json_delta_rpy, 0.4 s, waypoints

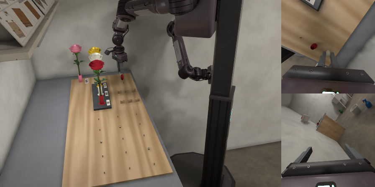R -102 -292 883, -82 -55 -18, -21 58 -79, 110. L 524 -64 926, 0 -1 -100, 86 -51 0, 15. Base. Camera -217 1272 1552, 37 -81 -46, -92 -40 -4

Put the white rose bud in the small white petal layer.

{"right": {"position": {"x": 0.1, "y": 0.1, "z": 0.1}, "rotation": {"roll": -0.1, "pitch": 0.0, "yaw": 0.0}}, "left": {"position": {"x": -0.5, "y": 9.9, "z": 35.6}, "grip": 0.13}, "base": {"forward": 0.0, "left": -0.1, "turn_left": 0.0}}
